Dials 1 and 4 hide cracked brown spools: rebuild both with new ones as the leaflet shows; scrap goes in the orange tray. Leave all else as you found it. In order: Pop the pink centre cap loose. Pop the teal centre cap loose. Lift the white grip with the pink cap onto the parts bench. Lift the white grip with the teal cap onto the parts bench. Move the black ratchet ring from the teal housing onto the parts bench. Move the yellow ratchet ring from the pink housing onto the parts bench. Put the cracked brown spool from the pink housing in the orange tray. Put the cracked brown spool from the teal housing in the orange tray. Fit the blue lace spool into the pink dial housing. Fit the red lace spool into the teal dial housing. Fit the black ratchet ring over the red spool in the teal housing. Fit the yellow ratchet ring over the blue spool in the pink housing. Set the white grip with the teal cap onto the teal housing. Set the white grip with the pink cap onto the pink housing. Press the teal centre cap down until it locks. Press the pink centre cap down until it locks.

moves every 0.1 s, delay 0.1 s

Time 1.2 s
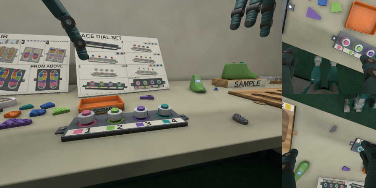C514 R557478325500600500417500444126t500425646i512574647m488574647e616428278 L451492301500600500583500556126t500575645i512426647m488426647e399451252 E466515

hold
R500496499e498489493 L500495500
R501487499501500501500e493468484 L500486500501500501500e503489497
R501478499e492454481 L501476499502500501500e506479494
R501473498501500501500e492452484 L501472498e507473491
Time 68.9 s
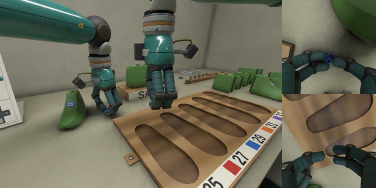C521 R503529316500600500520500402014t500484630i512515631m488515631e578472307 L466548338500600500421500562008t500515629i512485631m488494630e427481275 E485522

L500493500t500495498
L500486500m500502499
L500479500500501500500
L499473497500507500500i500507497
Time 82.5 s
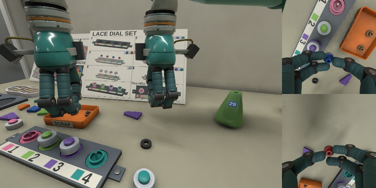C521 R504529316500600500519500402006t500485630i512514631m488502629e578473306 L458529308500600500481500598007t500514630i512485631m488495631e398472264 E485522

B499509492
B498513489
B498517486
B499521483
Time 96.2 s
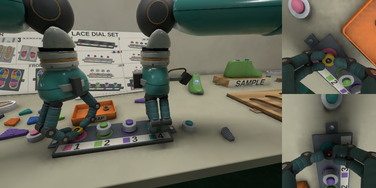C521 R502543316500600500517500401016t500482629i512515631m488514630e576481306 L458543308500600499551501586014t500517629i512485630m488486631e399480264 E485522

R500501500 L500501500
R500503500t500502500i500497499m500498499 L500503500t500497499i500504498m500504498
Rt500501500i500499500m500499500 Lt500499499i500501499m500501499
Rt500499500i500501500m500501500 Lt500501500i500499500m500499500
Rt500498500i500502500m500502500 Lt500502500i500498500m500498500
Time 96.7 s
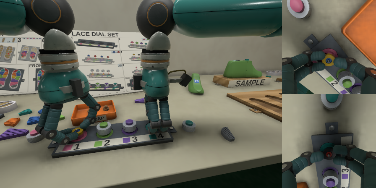C521 R502544316500600500517500401016t500482629i512515631m488514631e576482306 L458544308500600499551501586015t500517629i512485630m488486631e399480264 E485522

Rt500497500i500504500m500504500 Lt500503500i500496500m500496500
Rt500496500i500504500m500504500 Lt500505500i500495500m500495500
Rt500498500m500505500 Lt500503500m500495500
Ri500502500m500503500 Lm500497500
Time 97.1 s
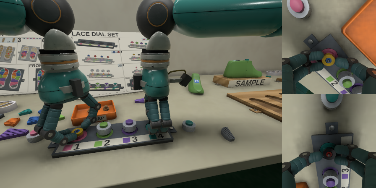C521 R502544316500600500517500401023t500479629i512519631m488518631e576482306 L458544308500600499551501586022t500520629i512482630m488482631e399480264 E485522

hold
hold
R500498500t500497500i500503500m500503500 L500498500t500503500i500496500m500497500
R501489500t500493501i500507500m500507500 L499489500t500507501i500493500m500493500
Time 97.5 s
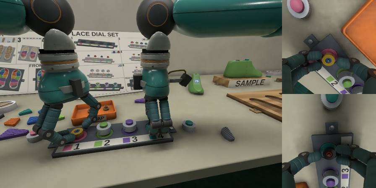C521 R502544316500600500517500401026t500478629i512521631m488521631e576482306 L458544308500600499551501586026t500522629i512479631m488479631e399480264 E485522

R504480501m500507500 L495479500
R517479502t500496500 L481479500t500504500
R531485502 L467485501i500498500
R538492503 L459493501501500500500
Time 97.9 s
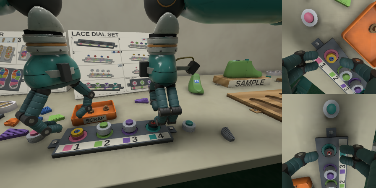C521 R508537317500600500517500401039t500472630i512527631m488528631e580478305 L452537308500600499551501586039t500529630i512473631m488473631e396476262 E485522

R539497503 L458497501
R535499503499500500500 L463499501
R527500502 L471500501
R515501501 L484501501
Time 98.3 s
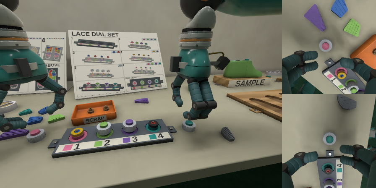C521 R523535318500600500517500401040t500471630i512528631m488528631e595475300 L435535308500600500551500586040t500529630i512472631m488472631e386474254 E485522

hold
L500500500
hold
R500501500 L500502500
R501511500 L500512500
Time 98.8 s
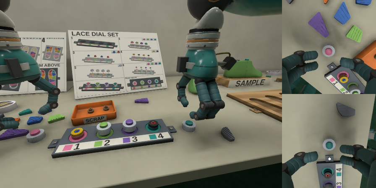C521 R526535318500600500517500402040t500471630i512528631m488528631e598474298 L433535308500600500551500586040t500529630i512472631m488472631e384474252 E485522

R501522500e500507499 L501522499
R500526500 L500526499
R500523500 L500523500
R500518499 L500517500
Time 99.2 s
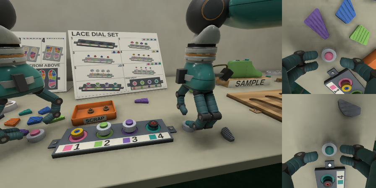C521 R526543318500600500517500401040t500471630i512528631m488528631e598477298 L433543308500600500551500586040t500529630i512472631m488472631e385478252 E485522

R500509500 L500509500
R500504500 L500504500
hold
hold
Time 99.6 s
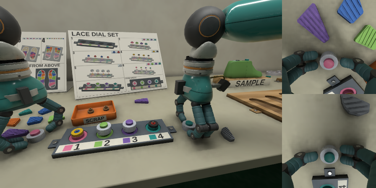C521 R526548318500600500517500401040t500471630i512528631m488528631e597480298 L433548308500600500551500586040t500529630i512472631m488472631e385480252 E485522

Rt500506500i500495500m500496500 Lt500494500i500504500m500504500
Rm500495500 Li500505500m500505500
Rt500505500i500495500m500495500 Lt500495500i500505500m500505500
Ri500494500m500495500 Li500505500m500505500
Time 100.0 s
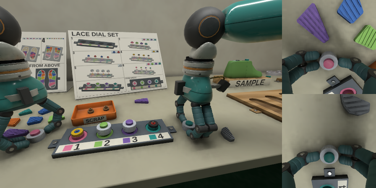C521 R526548318500600500517500401031t500476630i512524631m488525631e597480298 L433548308500600500551500586031t500524630i512476631m488476631e385480252 E485522

Rt500501500i500495500m500495500 Lt500499500i500505500m500505500
Rt500497500i500499500m500495500 Lt500498500i500505500m500505500
Rm500495500 Lt500502500i500501500m500501500
Rm500495500 Lt500498498i500502499m500502499
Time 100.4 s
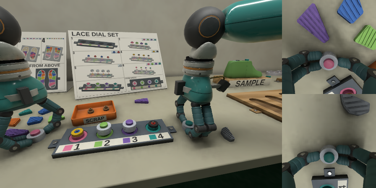C521 R526548318500600500517500401028t500475630i512521631m488519631e597480298 L433548308500600500551500586026t500523630i512480631m488480631e385480252 E485522

Rm500495500 Lt500494496i500504497m500504497
Rt500503499i500498499m500499499 Lt500491496i500506497m500506497
Rt500506498i500496498m500498498 Lm500506497
Rt500507498i500496498 Lt500492497i500507497m500508497
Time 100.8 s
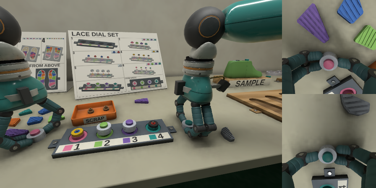C521 R526548318500600500517500401027t500474630i512520631m488517631e597480298 L433548308500600500551500586024t500522628i512481630m488480630e385480252 E485522

Ri500496499m500496498 Li500508497
Rt500506499i500496499m500495498 Lt500492497
Rt500506498i500495498m500494497
Rt500507497
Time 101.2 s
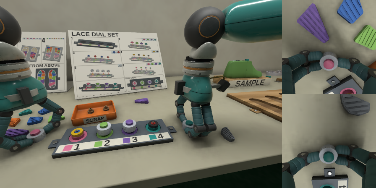C521 R526548318500600500517500401024t500477630i512519631m488517631e597480298 L433548308500600500551500586024t500522629i512481630m488481631e385480252 E485522

hold
R500499500
R500495500i500494497 L500495500
R500489500 L500488500
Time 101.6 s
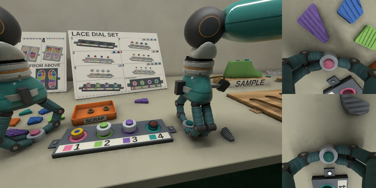C521 R526548318500600500517500401024t500477629i512519631m488517631e597480298 L433548308500600500551500586024t500522629i512481630m488481631e385480252 E485522

R500479500 L500478500
R498471500 L503470500
R487468499 L515468500
R475473498 L528473499
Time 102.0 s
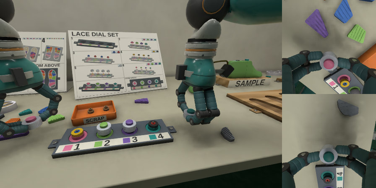C521 R525538318500600500517500401024t500477629i512519631m488517631e598475298 L434537308500600500551500586024t500522629i512481630m488481631e385476252 E485522

R463483498 L539484499
R457493497 L544494499
R460499497 L541499499
R469499498501500500500 L532499499
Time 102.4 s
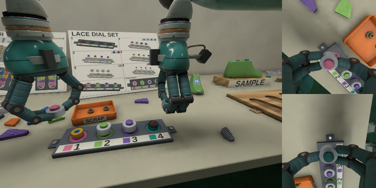C521 R509531317500600499517499402024t500477629i512519631m488517631e585475304 L451532308500600500551500586024t500522629i512481630m488481631e392473260 E485522

R483500498 L518500499
R494500499 L506500500
L501500500
hold
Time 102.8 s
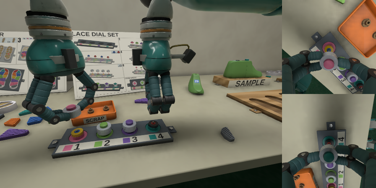C521 R502531316500600500517500402024t500477629i512519631m488517631e576476307 L458531308500600500551500586024t500522629i512481630m488481631e398474264 E485522

R500502500 L500502500
R500512499 L500512500
R499521498 L500521500
R499522499 L500522500
R500517500e501506499 L500517500
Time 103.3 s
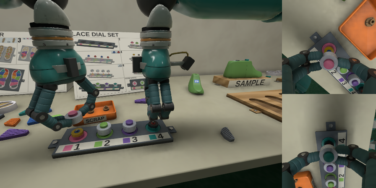C521 R502536316500600500517500402024t500477629i512519631m488517631e576478306 L458536308500600500551500586024t500522629i512481630m488481631e398477264 E485522

R501513500e501503500 L499513500
R500509500 L499509500t500492497m500509496e500501500
R500507500 L500508500
R500507500 L500506501
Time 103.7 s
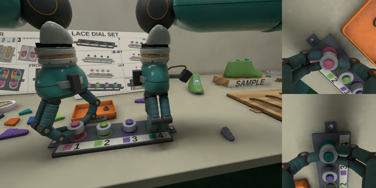C521 R502542316500600500517500401024t500477629i512519631m488517631e576480306 L458542308500600500551500586024t500522629i512481630m488481631e398479264 E485522

L500506499
hold
Rm500493497
Rt500506498
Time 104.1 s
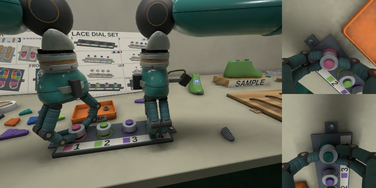C521 R502544316500600500517500401024t500477629i512519630m488517631e576481306 L458544308500600500551500586024t500522629i512481630m488481631e399480263 E485522

Rt500505498i500495498m500495498 Lt500494498i500506498m500507497
Rt500502499i500498499m500498499 Lt500498499i500502499m500502499
Rt500499500i500501500m500501500 Lt500501500i500499500m500499500
Rt500498500i500502500m500502500 Lt500502500i500498500m500498500
Rt500497500i500504500m500504500 Lt500503500i500496500m500496500
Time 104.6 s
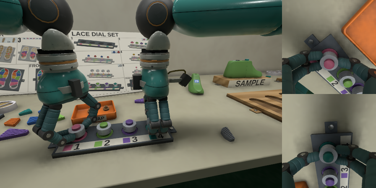C521 R502544316500600500517500401025t500476629i512520630m488517631e576481306 L458544308500600500551500586025t500523629i512481630m488481631e399480263 E485522

Rt500496500i500505500m500505500 Lt500504500i500495500m500495500
Rt500496500i500505500m500507500 Lt500504500i500495500m500495500
Rt500499500 Lt500502500
hold
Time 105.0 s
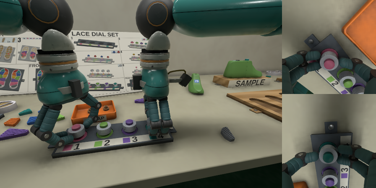C521 R502544316500600500517500401034t500472629i512524631m488523631e576481306 L458544308500600500551500586034t500527629i512476631m488476631e399480263 E485522

Lt500499500
R500498499i500501500m500502500 L500497500t500500501i500499500m500499500
R500487497m500501500 L498486497
R501476494 L496476494t500501500i500499500
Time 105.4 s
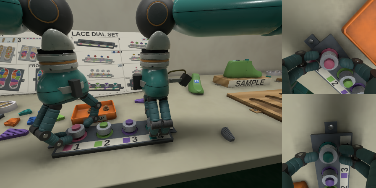C521 R502544316500600500517500401037t500472629i512526631m488526631e576481306 L458544308500600500551500586036t500528629i512474631m488474631e398480263 E485522

R503484487 L492485488
R504499482 L491500485
R503508488 L494507489
R501507497 L498507497
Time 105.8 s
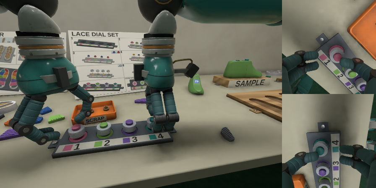C521 R503538310500600500517500402037t500472629i512527631m488527631e578479306 L455539303500600500551500586038t500528629i512473631m488473631e394477261 E485522

R500508500t500499500 L500508500
R500510500499500500500t500499501 L500509500t500500501
R500512499 L499511499
R501514499t500498504 L499513499t500501503
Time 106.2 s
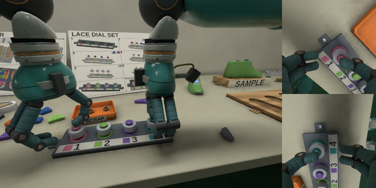C521 R503540310500600501517501401037t500473627i512527631m488527631e578480306 L455540303501600501551499586037t500527627i512473631m488473631e393478260 E485522

R501513498 L499513498
Rt500497507 Lt500503505
Rt500496507 Lt500503507
Rt500496508 Lt500504507
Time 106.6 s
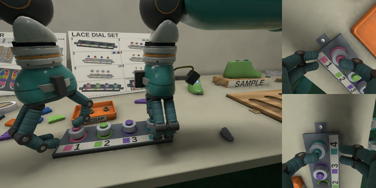C521 R503541311499600502517503401036t500474625i512527631m488527631e578480306 L455541303501600502551497586036t500526625i512473631m488473631e393479260 E485522

R501509498t500490509i500505500m500505500 L498508497497501502500t500509509i500495500m500495500
R501497498t500483515i500513511m500513511 L498497497t500517515i500487511m500486511
R502483499t500474520i500514515m500514515 L498484498t500526520i500486515m500486515
R506470502t500472517 L498471499t500528517
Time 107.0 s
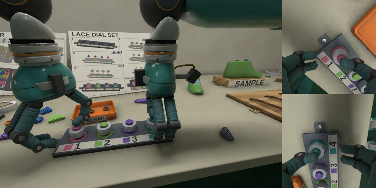C521 R503539310499600502517502401044t500471630i512532634m488532634e579480306 L454539302501600502552498586044t500529630i512468634m488468634e393478260 E485522

R510462503t500482508i500505505m500506505 L496462499t500519509i500495506m500495506
R514458502t500500501i500504502m500504502 L493457496t500500501i500496502m500496502
R517461501t500508499 L491460493t500495499i500497501
R516467502i500502501 L491467494t500492498
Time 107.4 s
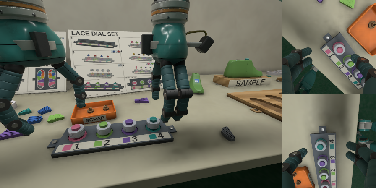C521 R508524310500600500517500402081t500446647i512543646m488544646e582471305 L452524301500600501552500586081t500555647i512456646m488456646e391469259 E485522

R514476502t500504499 L493475496
R508487501 L496487498
L499496499
R500501500
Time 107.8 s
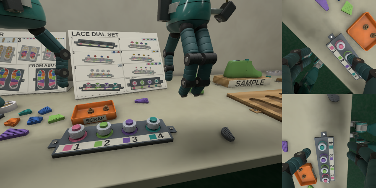C521 R513512311500600500517500402075t500453646i512546646m488546646e587465303 L449513299500600500552500585075t500547646i512455646m488455646e389463257 E485522

L500501500
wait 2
R500502501 L500502500
hold
R500502500 L500502501
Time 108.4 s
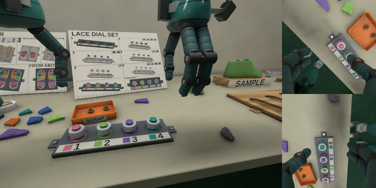C521 R513513311500600500517500402075t500453645i512546646m488546646e587465304 L449513299500600500552500586075t500547645i512455646m488455646e389463257 E485522

hold
L500501500
hold
hold
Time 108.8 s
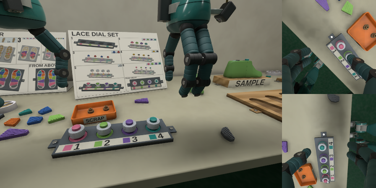C521 R513513311500600500517500402075t500453645i512546646m488546646e587465304 L449513299500600500552500585075t500547645i512455646m488455646e389463257 E485522

hold
hold
hold
hold
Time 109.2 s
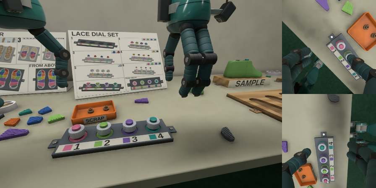C521 R513513311500600500517500402075t500453645i512546646m488546646e587465304 L449513299500600500552500585075t500547645i512455646m488455646e389463257 E485522

hold
hold
hold
hold
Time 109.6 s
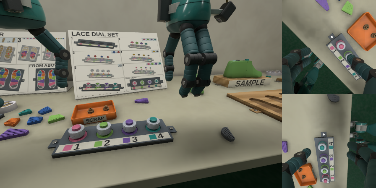C521 R513513311500600500517500402075t500453645i512546646m488546646e587465304 L449513299500600500552500585075t500547645i512455646m488455646e389463257 E485522

done
